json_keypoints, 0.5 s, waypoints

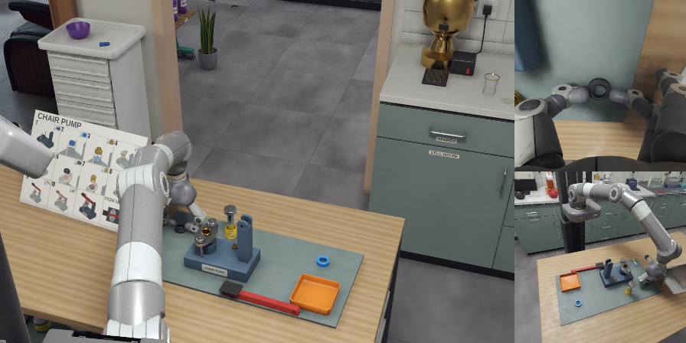R 802 111 21, 0 0 -100, 24 97 0, 31, tips 0 -29 158, 30 96 176, 0 24 160, -30 96 176. Camera -760 -340 1285, 83 11 -55, 13 -99 -1
{"arm": {"points": [801.5, 110.9, 141.0, 795.9, 86.4, 20.9, 808.0, 135.5, 21.0], "thumb": [0.0, -29.5, 158.2], "index": [30.3, 95.5, 175.9], "middle": [0.0, 24.4, 160.1], "ring": [-30.3, 95.7, 175.8]}}

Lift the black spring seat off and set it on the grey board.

{"arm": {"points": [801.0, 109.6, 139.6, 796.1, 87.0, 19.5, 807.5, 132.8, 19.7], "thumb": [0.0, -28.5, 158.2], "index": [30.3, 95.1, 176.0], "middle": [0.0, 23.4, 160.1], "ring": [-30.3, 94.7, 175.8]}}
